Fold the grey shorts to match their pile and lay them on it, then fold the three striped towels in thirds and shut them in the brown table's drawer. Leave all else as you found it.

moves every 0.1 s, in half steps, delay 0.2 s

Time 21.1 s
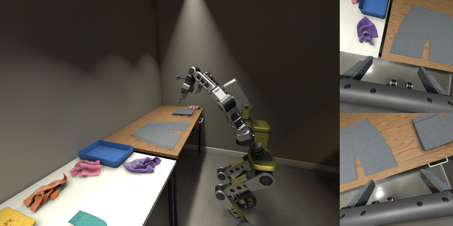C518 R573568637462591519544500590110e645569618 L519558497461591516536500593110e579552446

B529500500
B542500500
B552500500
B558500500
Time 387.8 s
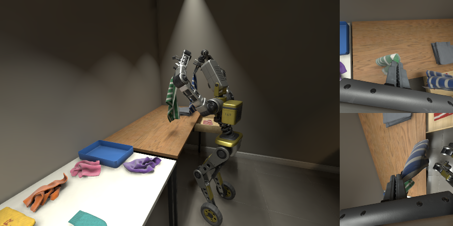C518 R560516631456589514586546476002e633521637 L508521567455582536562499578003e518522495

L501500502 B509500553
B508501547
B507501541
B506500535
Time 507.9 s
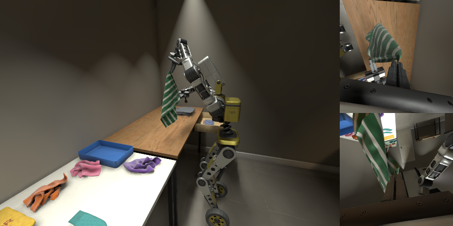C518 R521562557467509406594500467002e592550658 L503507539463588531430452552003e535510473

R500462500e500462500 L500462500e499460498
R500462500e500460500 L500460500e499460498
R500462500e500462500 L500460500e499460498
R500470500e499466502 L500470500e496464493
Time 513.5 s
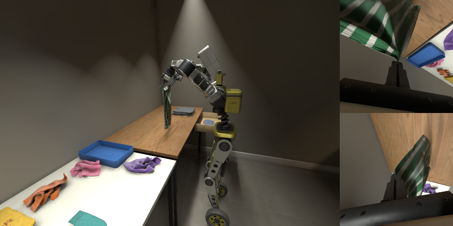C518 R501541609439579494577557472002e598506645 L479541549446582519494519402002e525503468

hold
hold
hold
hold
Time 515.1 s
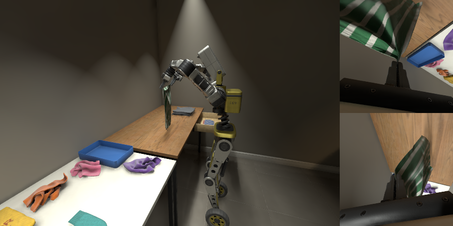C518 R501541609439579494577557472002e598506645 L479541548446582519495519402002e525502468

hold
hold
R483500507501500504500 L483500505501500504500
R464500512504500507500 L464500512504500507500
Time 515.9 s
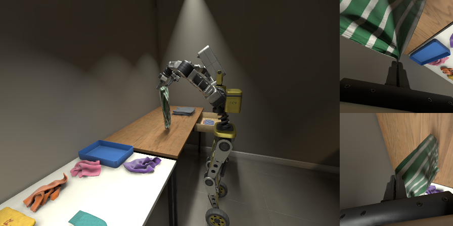C518 R490541613434575496573563474002e592507644 L468542552441578521493522403002e522505472

R430504524504500515500 L428514524506500515500e485514529
R430504526506500515500 L430516524506500515500
R430506524506500515500 L432516523506500515500
R432508523504500515500 L432518523506500515500
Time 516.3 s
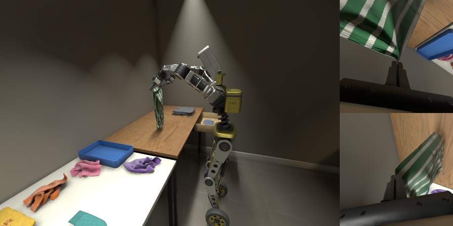C518 R474542618426567499566572477002e583510642 L452544558433570524491524403002e518509479

R434508524505500517500 L434520523507498517500
R432508525507500517500 L432520523507498519500
R428512524507500519500 L426522525507500519500
R422516526506500521500 L422528526506500521500
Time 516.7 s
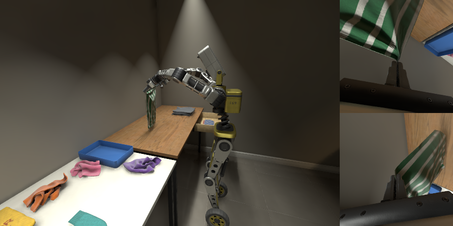C518 R461543623419559501558579480002e576514640 L439548563426561526489527404002e515513484

R424522527506500523500e455530479 L424532525506500523500
R432524525508502523500e459530478 L432536525508500523500
R449528518508502521500e468534488 L450540516508500521500
R468536513505500519500e481530499 L469546509507500517500
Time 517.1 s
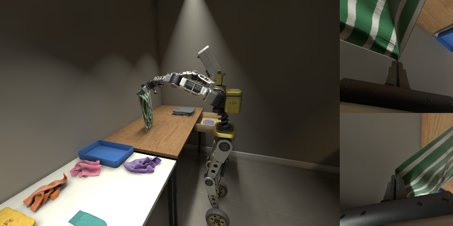C518 R444548629411546504545588484002e566520636 L423555568417548529484530406002e511522493

R493550504503500510500e494528510 L492558502
R515560496499500496500e504530522 L513568494499500498500
R536546488495500489500 L536550486497500488500
R553524483494500485500 L555526481496500485500e504472470
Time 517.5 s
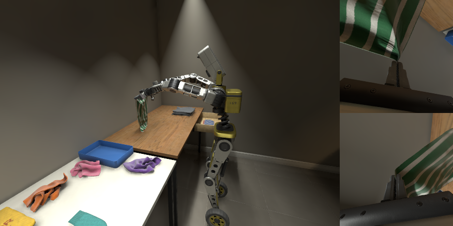C518 R440559630408539505538592487002e562529637 L419568570414540531481532407002e508531496

R571510478495500483500 L570510474493498483500
R578512474495500483500 L575512471493498481500
R572520476496500485500 L570518474499496482500
R563530479496500487500 L559526480504494484500
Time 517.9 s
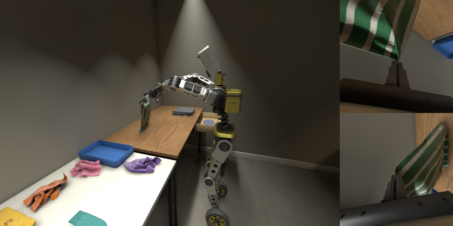C518 R454563625413549503548586483002e570526643 L433573565419551528486530406002e509525488

R557542482497500488500 L553538481506492486500e502494479
R555552483497500490500 L549546482506492486500
R555556481495500491500 L547552483506492486500
R553560481495500489500e517512516 L548554485506492486500
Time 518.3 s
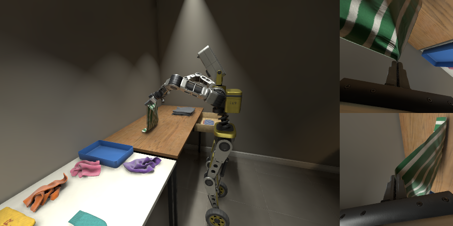C518 R466570621417556502554582481002e576525647 L443579561423558527493534406002e510523483

R551560482497500488500e516512514 L548552485507490488500
R553558483497500490500e514518515 L547550483509490487500
R553554481498500492500e517518516 L547550483511488487500
R551552482498500492500 L548548485511486489500
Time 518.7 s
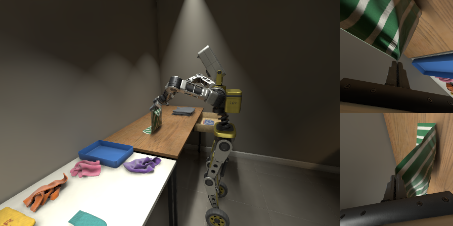C518 R477583617421562501560577479002e580529651 L454590557427564525503539408002e509526479

R551554482498500492500 L548548485511484489500
R552552484498500492500 L548548485513484488500
R551552482496500493500 L548550485513486486500e491540482
R551554482496500493500 L547550483513486486500e491548484
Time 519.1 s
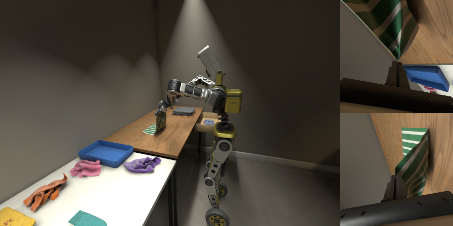C518 R489595613425566500564573477002e583533654 L464601553431568523516546413002e507531476

R551556482498500492500e510542512 L545550483511484489500
R552554484498500492500 L546548485511484489500e494548485
R550554484498500492500 L546548485513484488500e496558478
R549554482498500492500 L545550483513482488500e497554482
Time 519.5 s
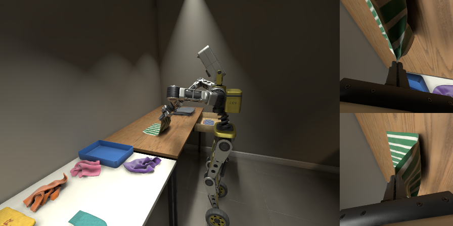C518 R500607609428570498568569476002e586541657 L475612550435572522531552420002e505540473

R549554482498500492500e513544511 L546548485513482488500e498562486
R550554484498500492500 L544548486513480488500e503562487
R550558484498500492500 L544550486513478488500e506568484
R549556482498500494500 L544548486515478487500e513578480
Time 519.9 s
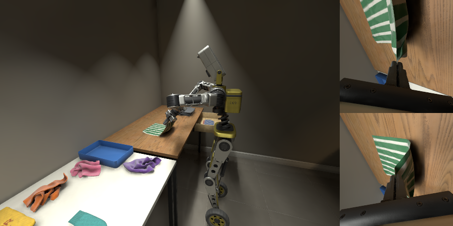C518 R511618605432574497572565474002e588549659 L485623546439576521546556431002e505552469

R549556482496500495500e513546503 L544548486515480487500e521582478
R548554485496500493500e517550502 L541548484513480488500e525578477
R539544489498500494500e513536501 L532538489510484491500e526568480
R526532491e510530499 L523528492509488493500e523552485
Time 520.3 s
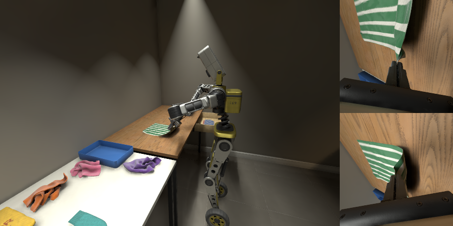C518 R522631601436577495575561473002e591558660 L494633543443580520562557446002e507569465

R513516494499500498500e511520501 L511516495
R504504499 L504504499
L502500501500500500500
hold
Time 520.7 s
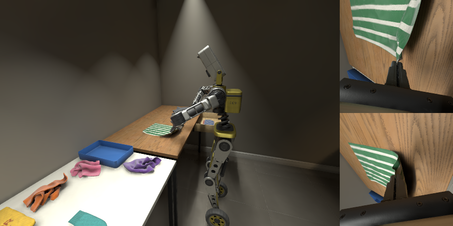C518 R527636599438578495576559473002e593565660 L498638541445581520568557454002e512580462

L500500500
R500500500
R502502499 L500502500
R505510495e515528500 L506508498501496498500
R511516495499498498500e537554498 L511516495503494497500e511524495
R515520496499498496500e550566494 L515518494503492497500e518534491
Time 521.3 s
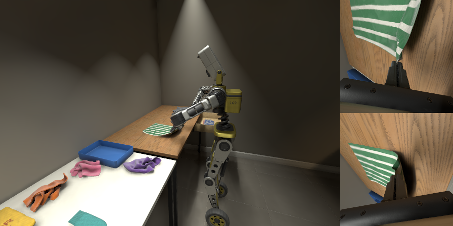C518 R527637599438578495576559473002e594565660 L498638541445581520568557454002e512580462

R517520495e555568489 L515518494503492497500e521536492
R517520495499500498500e557570482 L515518496505492496500e523534492
R515520496e561572475 L515518494505492496500e522532490
R514518492498500499500e565576465 L515516494503494497500e523530492
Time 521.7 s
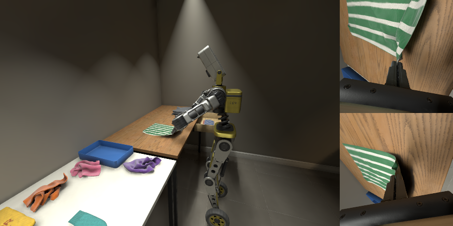C518 R530641598439579494577557473002e606582657 L502643540446582519572556460002e516588460

R517518493e570578454 L515516496503494495500e523530492
R516516491499500498500e574584438 L515514496503494495500e521524492
R520518497499500496500e577580425 L515514494502494493500e517520493
R531524500498502492500e560546448 L524518489502494491500e517520493
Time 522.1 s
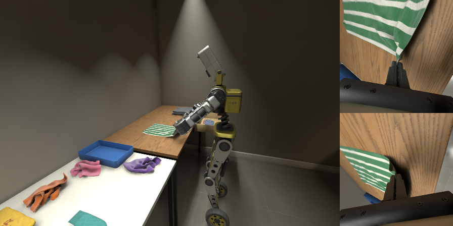C518 R533645596440580493578556473002e621599647 L505646539448583518576555465002e521594458

R538528496497502488500e532512479 L534524488499496490500e519520493
R531524491497502488500 L530522490497498490500
R525518491497500490500 L521514494497500490500
L512506497
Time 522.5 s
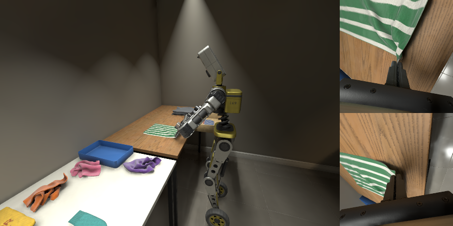C518 R539649596445583492581551471002e629605641 L510650537452586517580551468002e524597457

hold
R500500500
hold
hold
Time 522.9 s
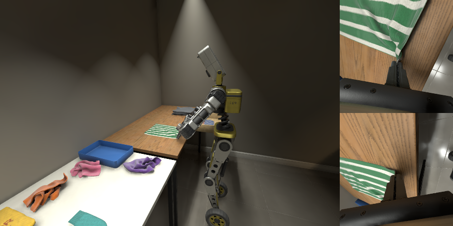C518 R542652594449585491583547471002e630605640 L513652536456588516582547467002e525598456

R500500500500500500513 L500500500500500500518
hold
hold
hold
hold
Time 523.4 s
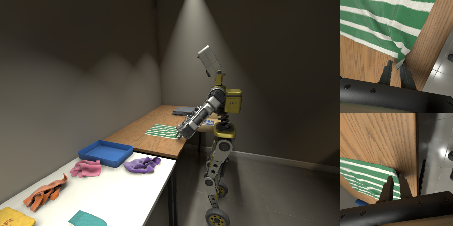C518 R542652594449585491583547471015e630605640 L513652536456588516582547467020e525598456

hold
R511498501499500496500 L510500491497500497500
R522498504497500490500 L519500480495500491500
R526494511496502485500 L523496471496500485500
R526490518493502481500 L521490465495500481500
R521478523492500477500 L515478463492500477500
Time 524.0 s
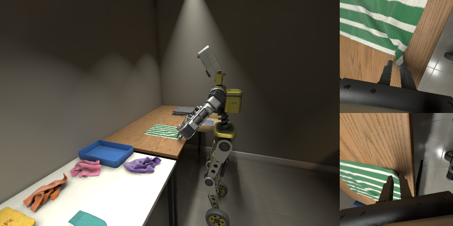C518 R546651595453587489585542470015e631603642 L516652533460591514584542466020e525598455

R514466527491500475500 L507466467492500477500
R504458522492500477500 L504458478492500479500
R497456511495500481500 L503456487493500481500
R491458507496500487500 L499458496494502485500
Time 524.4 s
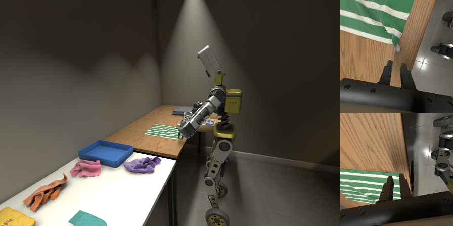C518 R549644601470594483591524467015e627596649 L518645525477597508590524464020e524591449

R488460503497500490500 L494460502495504491500
R485460504498500492500 L491460505498502492500e480478512
R478460504496500493500 L488460508498502492500
R474460503496500493500 L484458511496502493500
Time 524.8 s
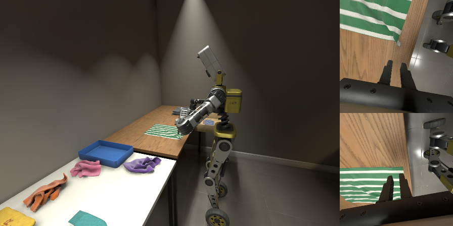C518 R548636602477595481593516467015e621596650 L518636525485599505591516462020e521588450

R469460502498500492500 L483460513496504493500
R467460501498498492500 L478460518498504492500
R465460499498500492500 L477462521498502492500
R470468498498500494500 L480468518496502495500
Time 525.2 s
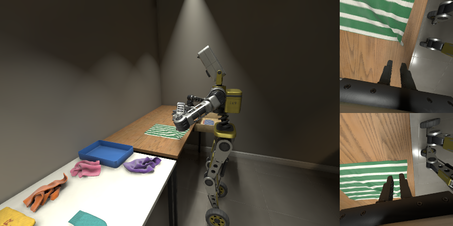C518 R542627602482596479594510466015e611597650 L514627528491600503591510459020e517584454

R477478498499500496500e464492497 L485478514497502497500
R487488499e480490501 L492488508499500498500
R496496499499500498500 L497496503
hold
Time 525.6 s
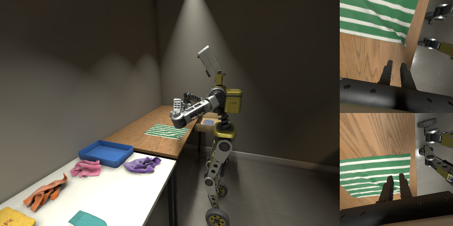C518 R536621602486597478594506466015e601596649 L510621531495600501591505458020e513581460

hold
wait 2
L502510508499500498526
L505522519
L506534529499500498500
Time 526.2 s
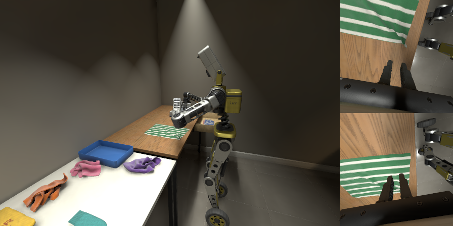C518 R535621602487597477594505467015e599596649 L510621531495600501591506459020e513581460

L508540535499500498500
L508546535499500496500
L507548531499500496500
L507550527
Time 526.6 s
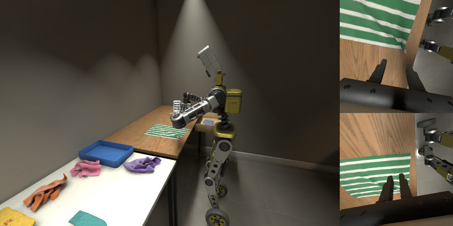C518 R535621602487597478594505467015e599596649 L512628537496600501591504458046e513585466

L508550523501500498500
L505550517501500496500
L504552515
L504554513
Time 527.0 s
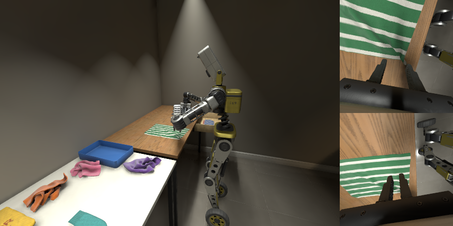C518 R535621602487597478594505467015e599596649 L513639543499600500591501459046e514590471

L505552509
L504542505
L501532502
L499516502
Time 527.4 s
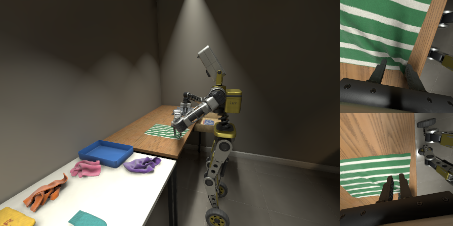C518 R535621602487597478594505467015e599596649 L514650546500600500591500458046e517595474

L500506500
hold
hold
hold
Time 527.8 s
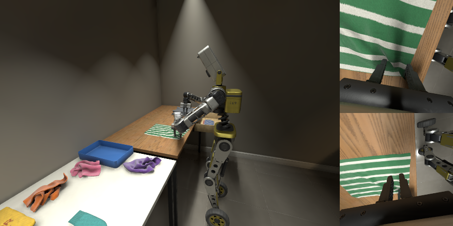C518 R535621602487597478594505467015e599596649 L514655547500600500591500458046e518596474

L500502500
L500504500
L500506500
hold
L500504500
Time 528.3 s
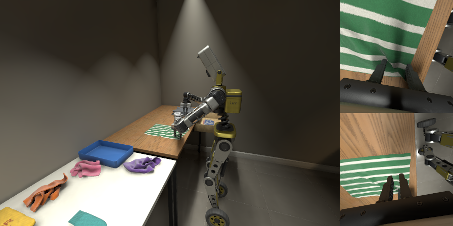C518 R535621602487597478594505467015e599596649 L514655546500600500591500459046e518597474

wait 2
L504504499500500500525
L510504497
L513504496
L513506494
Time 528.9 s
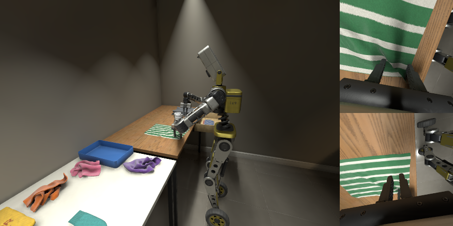C518 R535621602487597477594505467015e599596649 L515655546500600500591500458066e518597474

L509506495
hold
hold
hold
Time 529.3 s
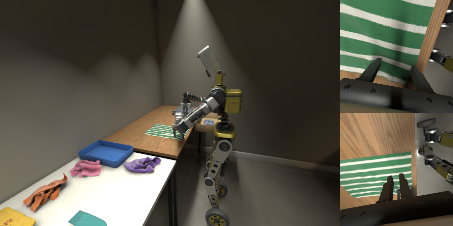C518 R535621602487597477594505467015e599596649 L517656546500600500591500459071e518597474

hold
L499492496
L495478497
L487458497
L485444498
L485438498
L485438498
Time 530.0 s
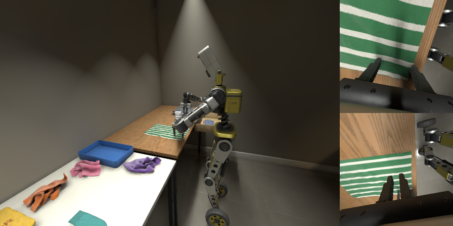C518 R535621602487597477594505467015e599596649 L516651545500600500591500458071e517595473

L485438498
L485440498498500501500
L487452497
L492466500
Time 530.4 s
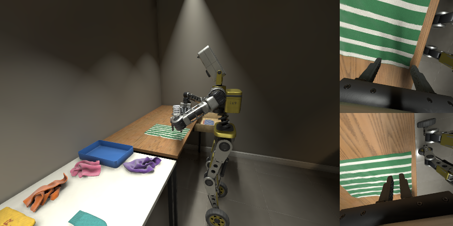C518 R535621602487597477594505467015e599596649 L512637545500600500591500458071e514590473

L496484499
hold
L500500500
hold
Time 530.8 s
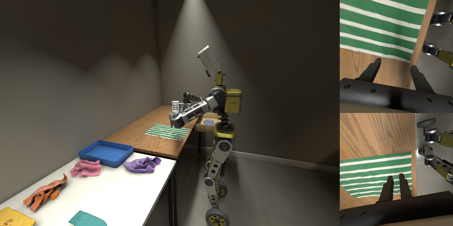C518 R535621602487597477594505467015e599596649 L510629545500600500591500458071e512587474

R498500501500500500526 L498500501500500500469
R485498504502500499500e487488504 L483496507
R466496512504502499500e468478505 L466490513
R443494520507502496500e448478498 L446486521
